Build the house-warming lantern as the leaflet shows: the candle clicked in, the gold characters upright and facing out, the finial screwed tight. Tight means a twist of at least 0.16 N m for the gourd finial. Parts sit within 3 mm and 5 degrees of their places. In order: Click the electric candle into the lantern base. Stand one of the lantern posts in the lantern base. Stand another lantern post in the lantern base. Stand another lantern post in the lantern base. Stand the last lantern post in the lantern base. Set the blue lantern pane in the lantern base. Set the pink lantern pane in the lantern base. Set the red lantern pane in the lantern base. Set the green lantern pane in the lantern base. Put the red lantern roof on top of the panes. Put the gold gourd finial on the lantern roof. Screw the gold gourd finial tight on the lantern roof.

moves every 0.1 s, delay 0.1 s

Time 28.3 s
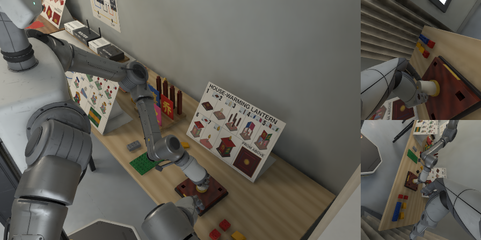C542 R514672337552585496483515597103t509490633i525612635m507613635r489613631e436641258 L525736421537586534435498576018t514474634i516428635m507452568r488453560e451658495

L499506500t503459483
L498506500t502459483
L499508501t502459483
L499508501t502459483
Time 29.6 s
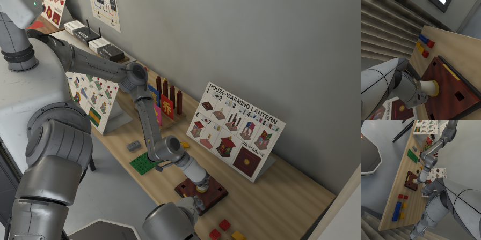C542 R514672337552585496483515597103t509490633i525612635m507613635r489613631e436641258 L525737421537586534435499576019t514475634i516428635m507452567r488453560e450658495

Lt505459484
L499496500t505459484
L499497500t502478495i504523493
L499498500t500500499i500501500
L498499500t500501500i500499500
hold
Li500500499
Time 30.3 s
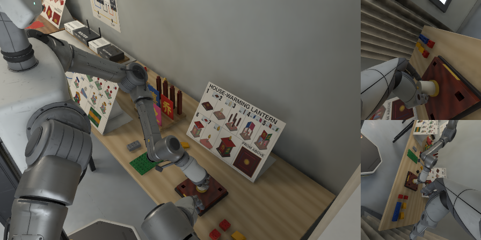C542 R514672337552585496483515597103t509490633i525612635m507613635r489613631e436641258 L525736421537586534434499575022t514477634i516426636m507452567r488453560e450659495

Lt500500499i500500499
Lt499504500i500496500m500500501r500500501
Lt499506500i500492500m500501506r500502505
Li500491500m500502508r500501505
Lt500502500i500495500m500502508r500501506
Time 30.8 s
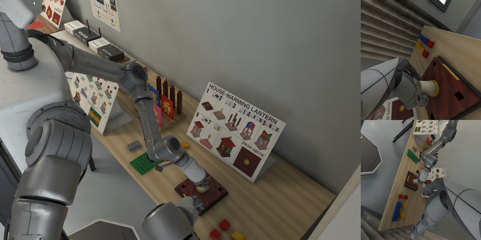C542 R514672337552585496483515597103t509490633i525612635m507613635r489613631e436641258 L525736421537586534435498576029t513481634i516420635m507452571r489454563e450658495

Lt500499500m500500506r501501505
Lm500499505r501501505
L499493501t499502500i500497500m500499503r501502504e505493501
L499482501
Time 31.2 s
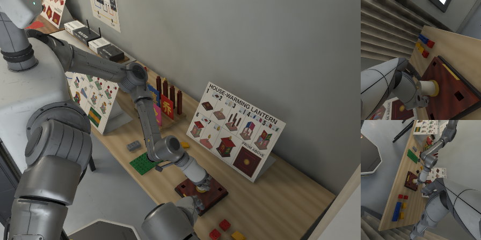C542 R514672337552585496483515597103t509490633i525612635m507613635r489613631e436641258 L525737421537586534435498576030t513482634i516417635m507453578r489455569e450658494

L499472502500498500500r500501501
L498467503500495499500
L496465513501490499500t500496500i500504500e505483510
L494464527501485499500t501495500i501505500e501482516
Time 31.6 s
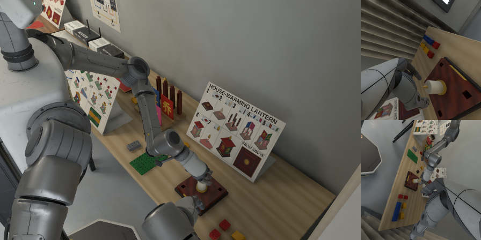C542 R514672337552585496483515597103t509490633i525612635m507613635r489613631e436641258 L524727422537586535432499573035t513484634i516414635m507453580r490457571e453653498

L492467539501482499500
L491473547501481499500t500497500i500505500
L490478552502480499500e486491524
L490482554502480499500t500498500e486490523
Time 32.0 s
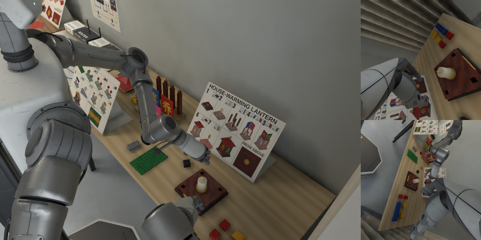C542 R514672337552585496483515597103t509490633i525612635m507613635r489613631e436641258 L521712439527585544415500553026t514479634i516420635m507453580r490457571e448646509

L490485554502480500500t500501500i500501500
L490488555502480500500t500494499i501507499m500500499r500500499
L489490556502480500500t500500501i500501500m500500501r500500501
L489491557503480499500t500499500i500502500r500500501e482494519
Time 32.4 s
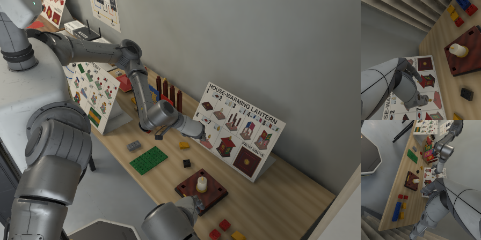C542 R514672337552585496483515597103t509490633i525612635m507613635r489613631e436641258 L517706462514584552404499527022t514477633i517424635m507453579r490457571e440644519

L489492557503479499500t500491499i500508499m500500499r500500499e484492517
L490493557502479500500t500499500i500499500m499500500r499500500e484493516
L490494557502480500500e483494515
L489495558502480500500m500500501r500500501e483494514
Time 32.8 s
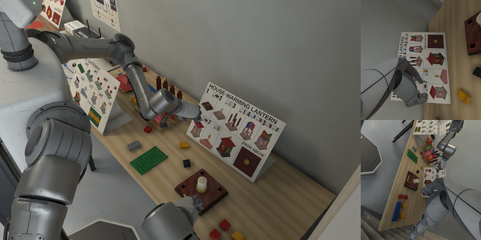C542 R514672337552585496483515597103t509490633i525612635m507613635r489613631e436641258 L512703486498583555400500498016t515473634i517427635m507453579r489457571e432640527

L489495558502480500500e484494513
L489497558502480500500e486495511
L490497557502480500500e487496509
L490497558502480500500e489495508
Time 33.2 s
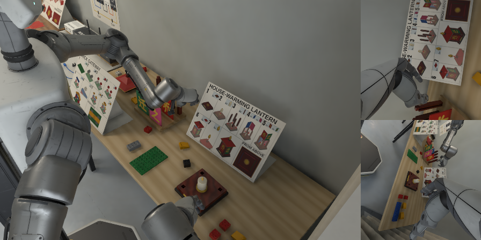C542 R514672337552585496483515597103t509490633i525612635m507613635r489613631e436641258 L507702510482582554405500469022t514476634i517423635m507453580r489457572e425638532

L490498555502481501500e490495507
L490499551502483501500e493496505
L492500544502485500500e495497503
L493500538502488500500
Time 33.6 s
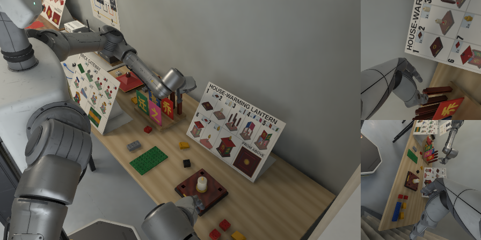C542 R514672337552585496483515597103t509490633i525612635m507613635r489613631e436641258 L503701533467581549416500445022t514476634i517423635m507453580r489457572e422636534

L494501529501490500500
L495502521501493500500
L496501513501496500500
L498500506
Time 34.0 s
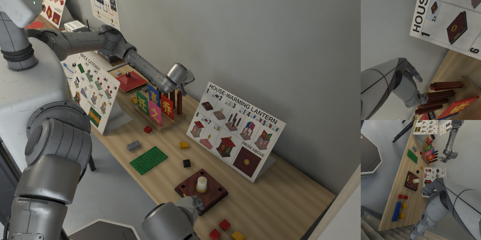C542 R514672337552585496483515597103t509490633i525612635m507613635r489613631e436641258 L501702544461580546424500435022t514476634i517423635m507453580r489457572e421636535

hold
hold
hold
hold
L499511500
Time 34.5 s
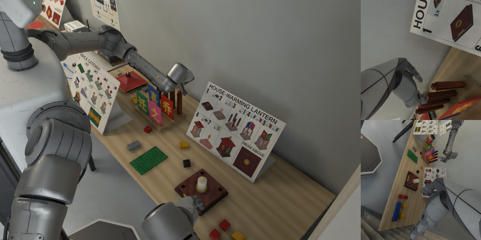C542 R514672337552585496483515597103t509490633i525612635m507613635r489613631e436641258 L501702545461580546425500434022t514476634i517423635m507453580r489457572e421636535

L500524500
L499530500
L499529500t500498500e504514492
L498523500t500499500e504509494
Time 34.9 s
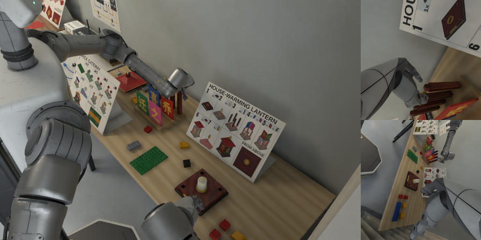C542 R514672337552585496483515597103t509490633i525612635m507613635r489613631e436641258 L501712544460580546425500434022t514476634i517423635m507453580r489457572e422642532

L499514500t500492499i500506499m500500499r500500499
L499506500t500499500i499500500m500500501r500500499
Lt500499500i499502500r500500499
Lt501492498i501507499m500500499r500500499
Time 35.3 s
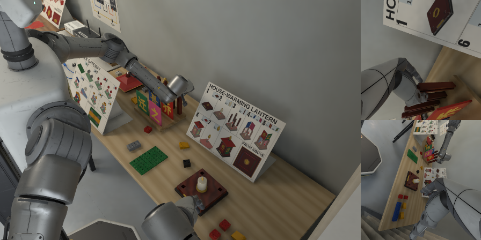C542 R514672337552585496483515597103t509490633i525612635m507613635r489613631e436641258 L501717544461580546425500434016t515472634i516425635m507453580r489457571e423644530

L498499500t500500501i500500501m499500500r500500501
Lt500498501i500502501r500500501
Lt500500501i499502501m500500501
Lt501496500i500506500
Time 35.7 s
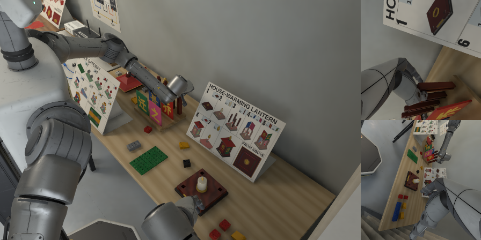C542 R514672337552585496483515597103t509490633i525612635m507613635r489613631e436641258 L501717544461580546424500434014t515470635i517426636m506453580r489457571e423644531

Lt501494500i500507500
Li501506500
Lt501496500i501507500
Lt500493498i501508498m500500499r500500499
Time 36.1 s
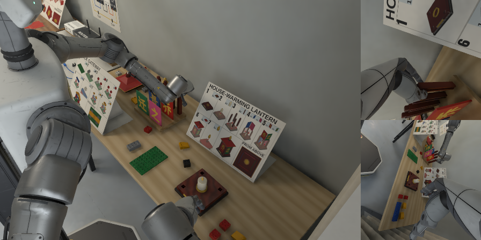C542 R514672337552585496483515597103t509490633i525612635m507613635r489613631e436641258 L501717544461580546425500434007t516466635i517433636m507453580r489457571e423644531

Lt502482494i503518493m500500497r500500497
Lt503472489i505526488m500500496
Lt503471488i505527487r500500497
Lt503471488i505528488m500500497r500500497
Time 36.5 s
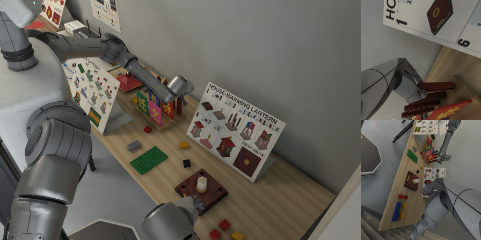C542 R514672337552585496483515597103t509490633i525612635m507613635r489613631e436641258 L501717544461580546425500434005t516465634i517435636m507453578r489457569e423644531

Lt503471488m500500497r500500497
Lt503472489i505528488m500500497r500500497
Lt503472489m500500497r500499497
Lt503472489m500500497r500499497
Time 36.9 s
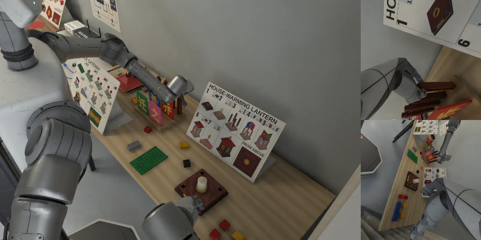C542 R514672337552585496483515597103t509490633i525612635m507613635r489613631e436641258 L501717544461580546425501434004t516464634i519435636m507453574r489457566e423644531

Lt503472488m500500497r500499497
L499495500t503472488m500500497
L499486500t503472488m500500497r500499498
L499475500499501500500t503472489m500499498
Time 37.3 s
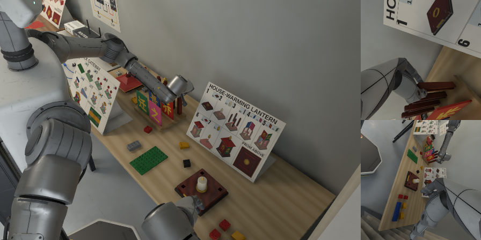C542 R514672337552585496483515597103t509490633i525612635m507613635r489613631e436641258 L501716544461580546425501434004t516464634i518435636m507453570r489455562e422643531

L499468498499504500500t503472489m500499498r500499499
L499462491500507500500t503472489r500499499
L500460480500511500500t503472489e497478510
L502462469500513501500t504472489e500478508
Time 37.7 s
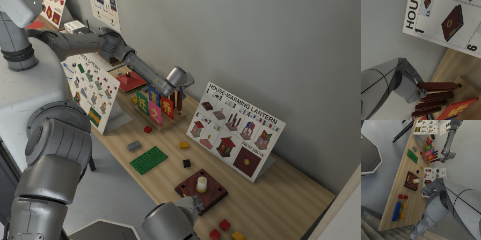C542 R514672337552585496483515597103t509490633i525612635m507613635r489613631e436641258 L502703542465580548420501440005t516464634i518435636m507452568r489454560e419635536

L503466461500515501500t504472489e504483504
L505471454500515501500t504472489e508489500
L505475451500515500500t504472489e512492497
L506480449500515500500t504472489e515494495
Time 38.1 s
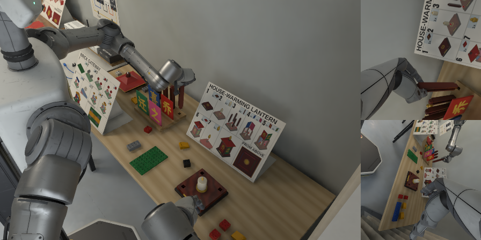C542 R514672337552585496483515597103t509490633i525612635m507613635r489613631e436641258 L504689525476580555409500459005t516464634i518435636m507452568r489454560e422629536

L505483447500515500500t504472489e518497492
L505486446499516501500t504472489e520498490
L505488446499516501500t504472489e522498488
L506490447500515500500t504472489
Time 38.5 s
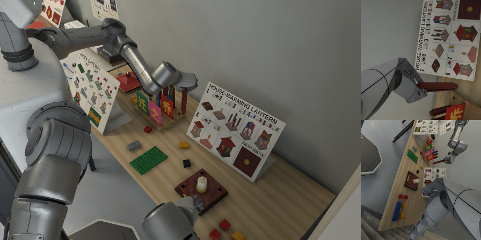C542 R514672337552585496483515597103t509490633i525612635m507613635r489613631e436641258 L507683506487580559402501478005t516464634i518435636m507452568r489454560e427628534

L506491446500515500500t504472489
L505493446499515500500t504472489
L505494446499516500500e525500481
L505495446500516500500e526499480
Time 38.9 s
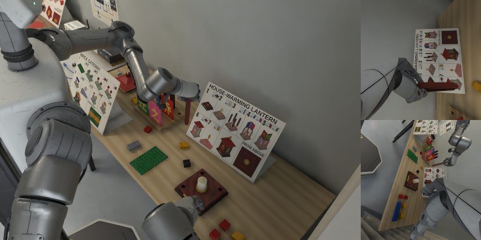C542 R514672337552585496483515597103t509490633i525612635m507613635r489613631e436641258 L511679480502580560400500503005t516464634i518435636m507452568r489454560e440629525

L505496446500516500500e526500478
L505498446499515500500e525502476
L505499447499515500500e523502476
L506500447499516500500e523502473
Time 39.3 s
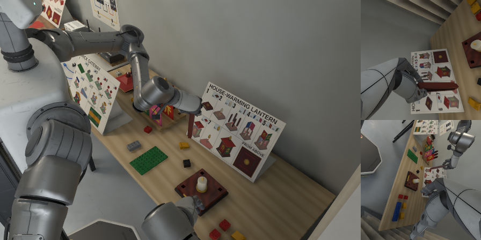C542 R514672337552585496483515597103t509490633i525612635m507613635r489613631e436641258 L514678460514580559403500523005t516464634i518435636m507452568r489454560e449630518

L505501447500516500500e522502473
L505503448500516500500e521502472
L505505448499516500500e519503472
L505507448499516500500e517504472
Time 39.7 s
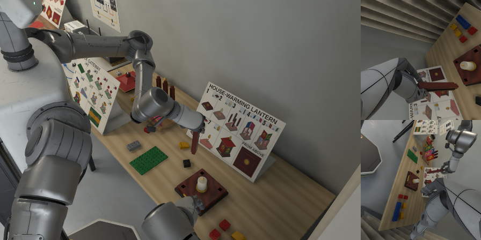C542 R514672337552585496483515597103t509490633i525612635m507613635r489613631e436641258 L518679434528579554412499547005t516464634i518435636m507452568r489454560e460631503

L505509448499516500500e516504471
L506512450499515500500e514505471
L505516454499515499500e511507473
L504519462499514499500
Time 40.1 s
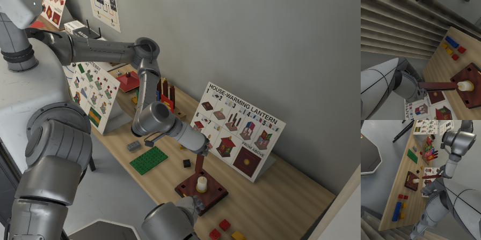C542 R514672337552585496483515597103t509490633i525612635m507613635r489613631e436641258 L521683415538580547423499563005t516464634i518435636m507452568r489454560e465632493

L502521474499511500500
L500523486499507500500
L499527495499504500500
L499530499
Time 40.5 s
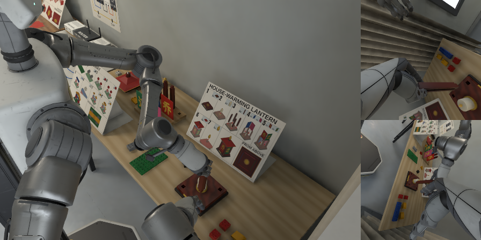C542 R514672337552585496483515597103t509490633i525612635m507613635r489613631e437641258 L523694402545579540434499575005t516464634i518435636m507452568r489454560e466638486

L499530501499501500500e493517498
L499526501e494514498
L499519501e496511498
L498512501
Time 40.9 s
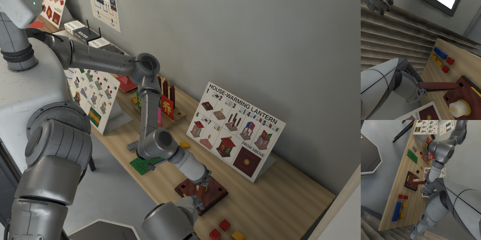C542 R514672337552585496483515597103t509490633i525612635m507613635r489613631e436641258 L523704402546580539435500576005t516464634i518435636m507452568r489454560e464643485

hold
L498500500
hold
hold
hold
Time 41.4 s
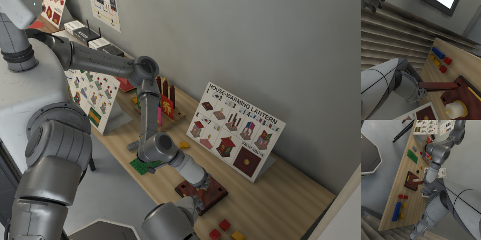C542 R514672337552585496483515597103t509490633i525612635m507613635r489613631e437641258 L523708402546580539435500576005t516464634i518435636m507452568r489454560e464646485

L498503501498498497500
L498506502497497495500
L497505502498498496500
L498501501
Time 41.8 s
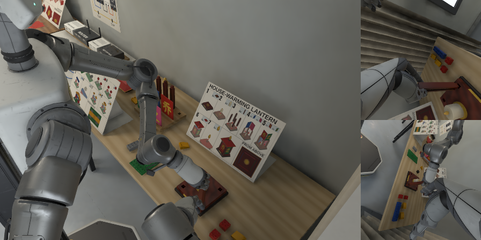C542 R514672337552585496483515597103t509490633i525612635m507613635r489613631e437641258 L523710402548579538433505574005t516464634i518435636m507452568r489454560e461649485

hold
hold
L499500500
L499502500499500500500t507472489
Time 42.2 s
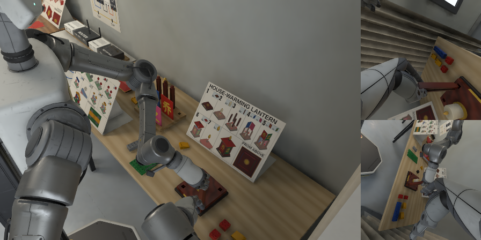C542 R514672337552585496483515597103t509490633i525612635m507613635r489613631e437641258 L523710402548579538433505574005t516464634i518435636m507452568r489454560e461650485

L498503500
L498503500
L499503500
L499504500t507472489
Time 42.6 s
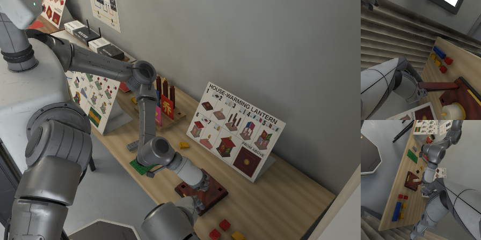C542 R514672337552585496483515597103t509490633i525612635m507613635r489613631e437641258 L523712402548579538433505574005t516464634i518435636m507452568r489454560e461651485

L499506500t507472489
L499507500t507472489
L498506501t507472489
L498505501t507472489
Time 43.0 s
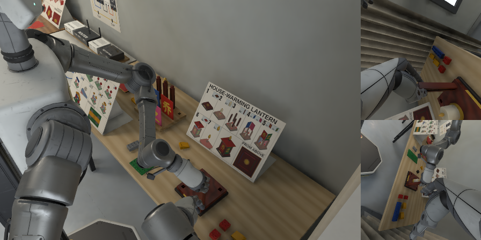C542 R514672337552585496483515597103t509490633i525612635m507613635r489613631e437641258 L523715402548579538433505574004t516464634i518435636m507452568r489454560e460653484

Lt507472489
L499501500t507472489
Lt507472489
Lt507472489
Lt506478492i503522491
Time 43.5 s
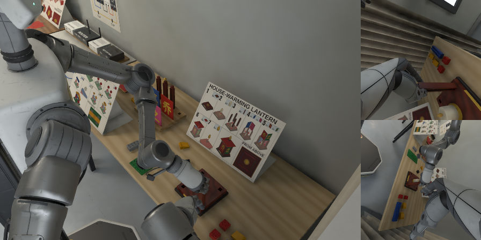C542 R514672337552585496483515597103t509490633i525612635m507613635r489613631e437641258 L523715402548579538433506574005t516464634i518434636m507452568r489454560e459653484

Lt502493498i501508498
Lt500501500i500499500
hold
Li500499500
Lt500501500
Lt500502500i500498500
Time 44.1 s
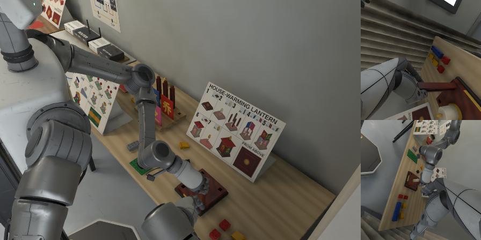C542 R514672337552585496483515597103t509490633i525612635m507613635r489613631e437641258 L523716402548579538433505574008t516466634i518432636m507452568r489454560e459654484

Lt499506499i499494499m500501504r500501503
Lt499507500i499493499m500501506r500502506
Lt499505500i498496500m500500507r500502508
L499497500t500502500i499499500m500500507r500502507
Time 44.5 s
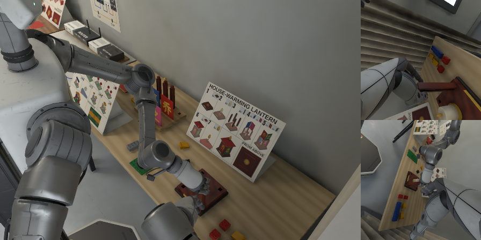C542 R514672337552585496483515597103t509490633i525612635m507613635r489613631e437641258 L523716402548579538433505574017t515473634i517426635m507453573r489456566e459654484

L499489500t499503500i499497500m500500506r500501505e505491500
L498480501m500501504
L497472505m500500502r500500502
L496469512m500500502
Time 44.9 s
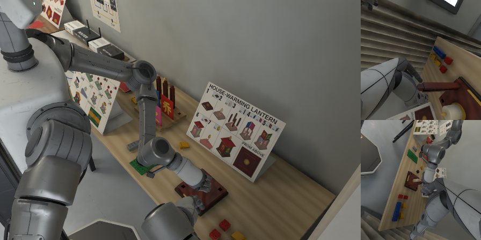C542 R514672337552585496483515597103t509490633i525612635m507613635r489613631e436641258 L522710402548579538433506574021t514475634i516423635m507453579r489457570e461651485

L494470526t500501500e500478525
L491475539e493477536
L489480549501500501500
L488485553
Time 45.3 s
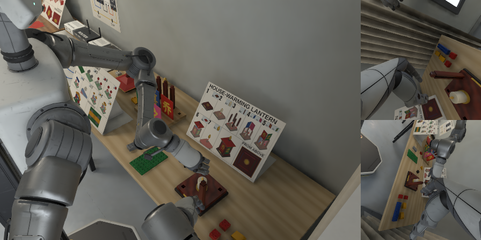C542 R514672337552585496483515597103t509490633i525612635m507613635r489613631e436641258 L520699414548579537433506574022t514476634i516423635m507453580r489457571e460642496

L488488554e475481545
L487490554e472480543
L487492554e468480542
L487493555501500501500e465480540
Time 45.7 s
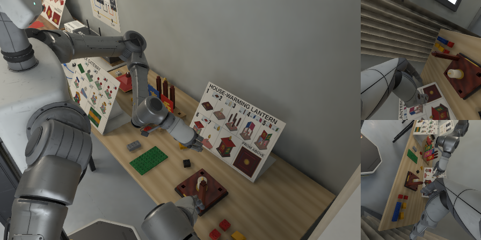C542 R514672337552585496483515597103t509490633i525612635m507613635r489613631e436641258 L515694437548579538433505574022t514476634i516423635m507453580r489457571e449634515

L487495555e463479537
L488495555
L488496556
L487497555
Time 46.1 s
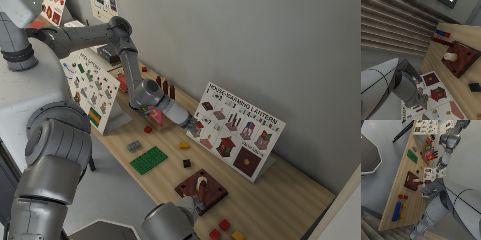C542 R514672337552585496483515597103t509490633i525612635m507613635r489613631e436641258 L510692460547579538433504575022t514476634i516423635m507453580r489457571e433626531

L487497555500500501500
L487499555e459479520
L488499555501500501500
L488500555
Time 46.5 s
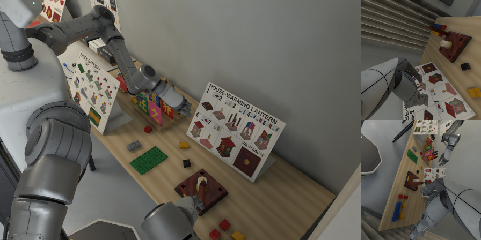C542 R514672337552585496483515597103t509490633i525612635m507613635r489613631e436641258 L505691483547580538434503575022t514476634i516423635m507453580r489457571e414619542

L488500555
L487501555
L487502555
L488503555500500501500
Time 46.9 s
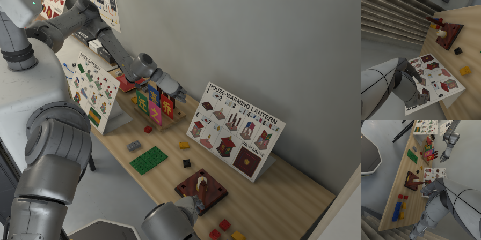C542 R514672337552585496483515597103t509490633i525612635m507613635r489613631e436641258 L500692509546580539434502575022t514476634i516423635m507453580r489457571e393612547

L488504555
L488504554
L487506553501500500500
L488507552
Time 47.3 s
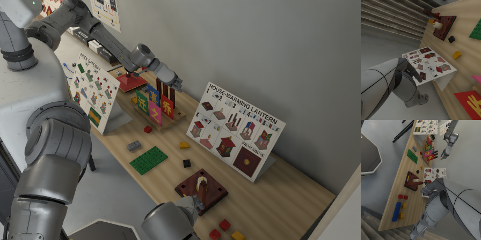C542 R514672338552585496483515597103t509490633i525612635m507613635r489613631e436641258 L496694529546580539434501575022t514476634i516423635m507453580r489457571e385611548

L489509549
L490510543
L492511535
L493512527
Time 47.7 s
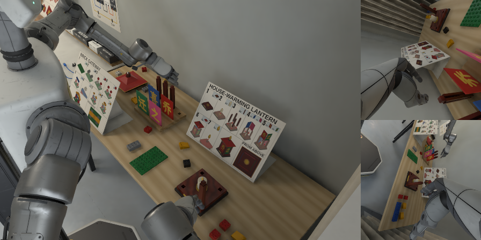C542 R514672338552585496483515597103t509490633i525612635m507613635r489613631e436641258 L491698549546580539434501575022t514476634i516423635m507453580r489457571e379613548

L495512518501500501500
L497511510
L499506504
hold
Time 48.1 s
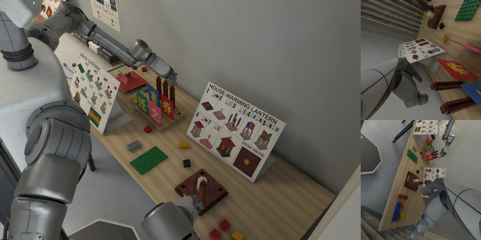C542 R514672338552585496483515597103t509490633i525612635m507613635r489613631e436641258 L490703556545580539434500575022t514476634i516423635m507453580r489457571e378617548

hold
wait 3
L500499498
hold
hold
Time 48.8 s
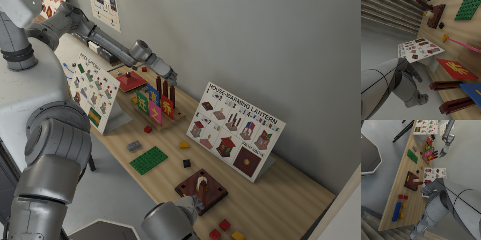C542 R514672338552585496483515597103t509490633i525612635m507613635r489613631e436641258 L490703556545580539434500575022t514476634i516423635m507453580r489457571e378617547

L499499499
hold
L499501499
L499509500
L499520500
L499527500
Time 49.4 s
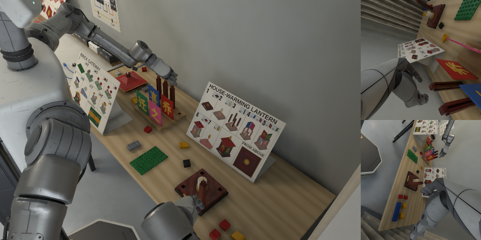C542 R514672338552585496483515597103t509490633i525612635m507613635r489613631e436641258 L490706555545580539434500575022t514476634i516423635m507453580r489457571e379621547

L499528500500500499500t500498500i500502500
L499522500i500503500
L499514500t501489498i502511498m500500498r500500498
L499506499t500498500i500502500m499500500r500499500
